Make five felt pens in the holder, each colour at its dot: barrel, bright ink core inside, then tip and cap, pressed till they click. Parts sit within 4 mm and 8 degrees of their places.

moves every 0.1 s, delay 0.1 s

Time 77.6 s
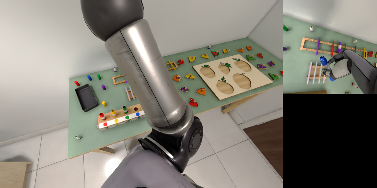C558 R489608351474577442514563577006t513526604i513552605m505538555r492535550e499515299 E452558

R505495462491466531500
R504497462491466531500
R504499462491465531500
R504500463490465531500e556517524
R504502463490466531500e541522525
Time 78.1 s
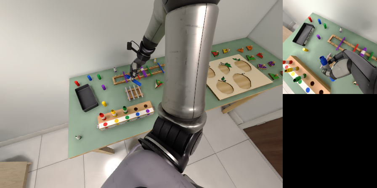C558 R491607335478557421451564559006t513526604i513552605m505538555r492535550e527515307 E452558

R504503463490466530500e528525525
R504504463490466530500e524528526
R503505464490466530500e523532527
R503507465490467531500e521537528
R503509466490467531500
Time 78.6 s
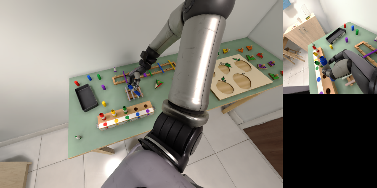C558 R493608320499540408409539517006t513526604i513552605m505538555r492535550e538526317 E452558

R502512468491468530500
R501514472491470528500
R501516478493476522500
R501516485495483516500
R500512491
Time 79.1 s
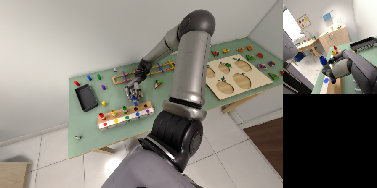C558 R495614310522533408403503477006t513526604i513552605m505538555r492535550e540542326 E452558

R500506496499496504500
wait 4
R499500499
hold
hold
hold
R500502499499500499500
R500505498497500499500
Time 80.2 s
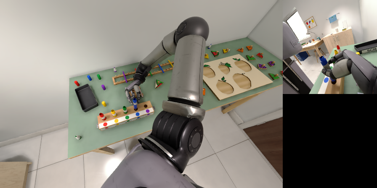C558 R495616309525533409403500474006t513526604i513552605m505538555r492535550e540545328 E452558

R500508498
R500509498
R500509499499500500500t502505499i500494498r500501499
R500508499
hold
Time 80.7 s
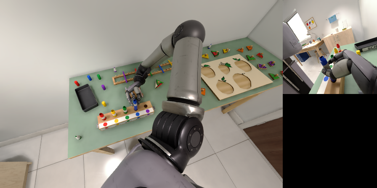C558 R495619309525530408403500474006t514525604i513551605m505538555r492535549e538548329 E452558

hold
hold
hold
R499506499
R500511499
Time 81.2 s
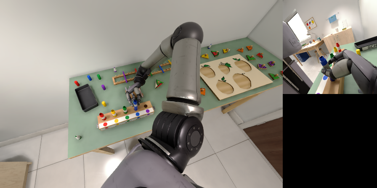C558 R495620309525530408403500474006t514525604i513551605m505538555r492536549e538549330 E452558

R500515499
R500514499
R499513499
R499512499t500506499
hold
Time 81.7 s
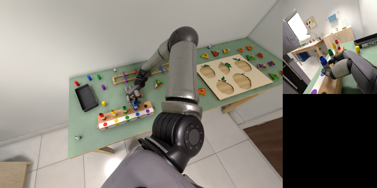C558 R495626309525530408403500474006t514525604i513551605m505538555r492536549e537553331 E452558

hold
R500501500
hold
hold
hold
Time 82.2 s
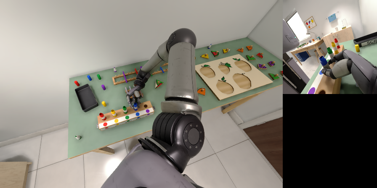C558 R495627309525530408403499474006t514525605i513551605m505538555r492536549e536554332 E452558

Rt500503499i500497499
Rt501500500i500499500
Rt500498500i500501500
Rt500497500i500503500
Rt500496500i500504500
Ri500505500m500500502r500499502
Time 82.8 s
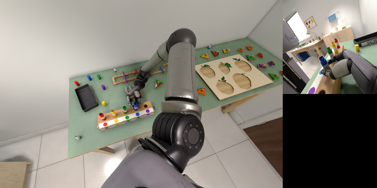C558 R495627309525530408403500474010t514522605i513553605m505538555r492536549e536554332 E452558

Rt500498500m500501503r500499504
Rt499499500m500499505r500499504
Ri499501500r500499504
Rm500499503
R499495503500500499500t500497500i500504500r500500502
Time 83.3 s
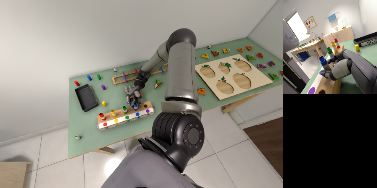C558 R495627309525530408403500474014t513520605i512558605m505537561r492534554e536554332 E452558

R497487511t500497500m500500502
R496480521502506494500r500500501
R498477529504515486500
R501479535507524478500
R504482539509531472500e507460483
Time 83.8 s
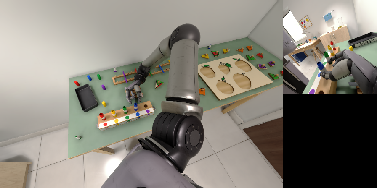C558 R494621317517530406402512486019t513517605i513562605m505537562r492534555e538548329 E452558

R506485541510534469500
R507488541510535467500
R508490541510535467500
R509492541511535467500
R509494540511535467500
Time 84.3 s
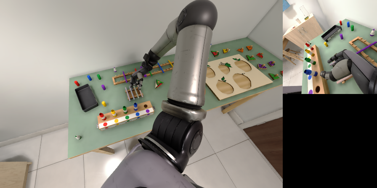C558 R496616334488542410422552535019t513517605i513562605m505537562r492534555e536531321 E452558

R509495540511535467500
R509495539511535467500
R508496539511535467500
R508497538511535467500
R507498538511535467500
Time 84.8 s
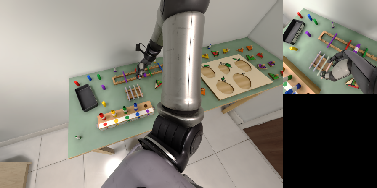C558 R499616351472564428479568570019t513517605i513562605m505537562r492534555e519520313 E452558

R507499537511535467500
R506500537511536467500
R506501536511536467500
R505503535511536467500
R505505534510535467500
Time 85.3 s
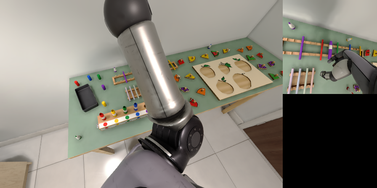C558 R503617367478585453545552572019t513517605i513562605m505537562r492534555e491527308 E452558

R504507533511535467500
R503510531511534467500
R502513528511534468500
R502516523509530472500
R502518516507523478500
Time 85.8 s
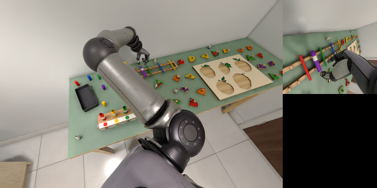C558 R505621380501596470589513544019t513517605i513562605m505537562r492534555e475553310 E452558

R502516509505515486500
R501510504
hold
hold
hold
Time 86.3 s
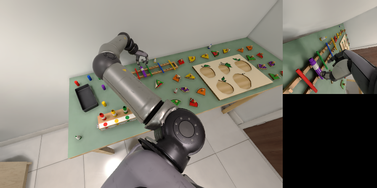C558 R506626383509596474595500532019t513517605i513562605m505537562r492534555e476562313 E452558

hold
hold
hold
R501498498
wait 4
R500508499
R500518499t500503500i500497500
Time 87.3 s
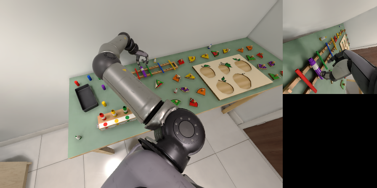C558 R506626383509596474595500532019t513517605i513562605m505537562r492534555e476562313 E452558

R500525499t500506499i500496499m500500499r500500499
R499525499t500502500i500497500m499500500r499500500e501517503
R499522499t500504499i500497499m500500499r500500499e500518501
R500518498t500499500i500500501m500500501r500500501e500515501
R500512498e500510501
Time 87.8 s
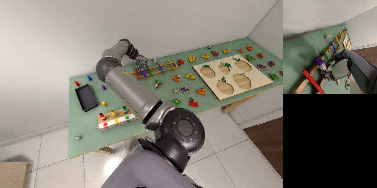C558 R506636383509596474595500532013t513522604i513558605m505536562r492534555e476569314 E452558

Re501504501
R500501499
Rt500503500i500494499
Rt500504500i500493499
hold
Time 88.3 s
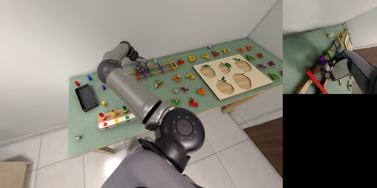C558 R506637383509596474595500532010t513522604i513555605m505536563r492534556e476570314 E452558

Rt500504500i500496500
Ri500496500
Rt500501500i500499500
Rt500504499i501495498m500500498r500500498
Rm500500497
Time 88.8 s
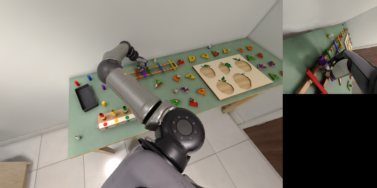C558 R506637383509596474595500532007t513524604i513552605m505537562r492534556e476570314 E452558

Rt500507498i501493498r500500497
Rm500500497
Rm500500497r500500498
Rr500500498
Rt501506499m500500497r500500498
hold
